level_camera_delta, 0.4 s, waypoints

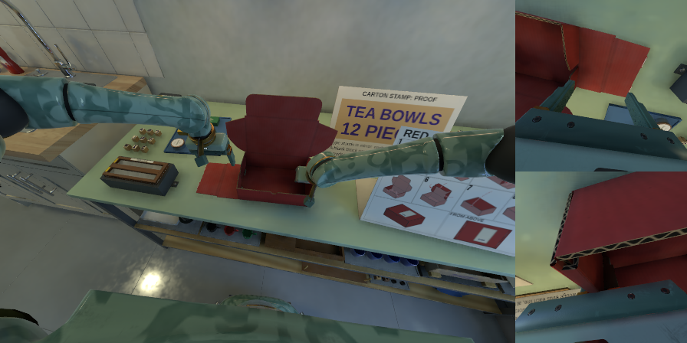R 183 515 370, 6 87 49, -99 0 12, 9. L -133 434 389, 10 98 17, -99 8 14, 92. Base. Head 6 52. Camera 539, 0 78 62, 100 0 0

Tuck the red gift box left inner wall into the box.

R499508500501500500499 L430516503498502488430 B500500500 E499500
